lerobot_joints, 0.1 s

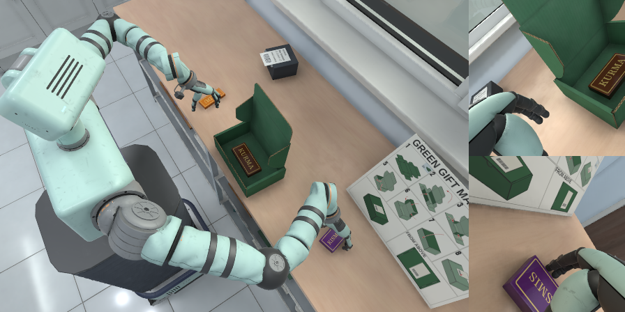R joints 54 57 -61 71 74 -104 138, 537 -457 14, -11 -2 -99, 23 -97 0, 81, tips 12 -8 104, 18 86 105, 3 86 105. L joints 62 66 -60 131 78 -82 93, 415 135 148, -17 -11 -98, -96 26 13, 73, tips 13 4 105, 18 -82 106, 3 -83 106. Torso joints 249. Base. Camera 165 -501 1021, 23 41 -88, 84 -54 -4
{"right_j1.pos": 53.8, "right_j2.pos": 57.1, "right_j3.pos": -60.5, "right_j4.pos": 71.1, "right_j5.pos": 73.7, "right_j6.pos": -104.3, "right_j7.pos": 137.9, "right_grip.pos": 100, "right_thumb_x.pos": 12.4, "right_thumb_y.pos": -8.4, "right_thumb_z.pos": 103.8, "right_index_x.pos": 18.2, "right_index_y.pos": 86.4, "right_index_z.pos": 105.1, "right_middle_x.pos": 3.1, "right_middle_y.pos": 86.3, "right_middle_z.pos": 105.1, "left_j1.pos": 61.6, "left_j2.pos": 65.8, "left_j3.pos": -60.3, "left_j4.pos": 131.1, "left_j5.pos": 77.9, "left_j6.pos": -82.1, "left_j7.pos": 92.8, "left_grip.pos": 91, "left_thumb_x.pos": 12.8, "left_thumb_y.pos": 3.8, "left_thumb_z.pos": 104.5, "left_index_x.pos": 17.6, "left_index_y.pos": -81.5, "left_index_z.pos": 105.7, "left_middle_x.pos": 3.2, "left_middle_y.pos": -82.6, "left_middle_z.pos": 105.5, "t1.pos": 248.7, "forward.pos": 0.0, "left.pos": 0.0, "turn_left.pos": 0.0}

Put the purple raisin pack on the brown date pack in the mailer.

{"right_j1.pos": 53.8, "right_j2.pos": 57.1, "right_j3.pos": -60.5, "right_j4.pos": 71.1, "right_j5.pos": 73.7, "right_j6.pos": -104.3, "right_j7.pos": 137.9, "right_grip.pos": 92, "right_thumb_x.pos": 12.5, "right_thumb_y.pos": -1.4, "right_thumb_z.pos": 103.8, "right_index_x.pos": 18.2, "right_index_y.pos": 80.4, "right_index_z.pos": 105.1, "right_middle_x.pos": 3.1, "right_middle_y.pos": 81.3, "right_middle_z.pos": 105.1, "left_j1.pos": 61.6, "left_j2.pos": 65.9, "left_j3.pos": -60.3, "left_j4.pos": 131.1, "left_j5.pos": 77.9, "left_j6.pos": -82.1, "left_j7.pos": 92.8, "left_grip.pos": 91, "left_thumb_x.pos": 12.9, "left_thumb_y.pos": 3.7, "left_thumb_z.pos": 104.5, "left_index_x.pos": 17.6, "left_index_y.pos": -81.7, "left_index_z.pos": 105.7, "left_middle_x.pos": 3.3, "left_middle_y.pos": -82.8, "left_middle_z.pos": 105.5, "t1.pos": 248.7, "forward.pos": 0.2, "left.pos": 0.2, "turn_left.pos": 0.0}
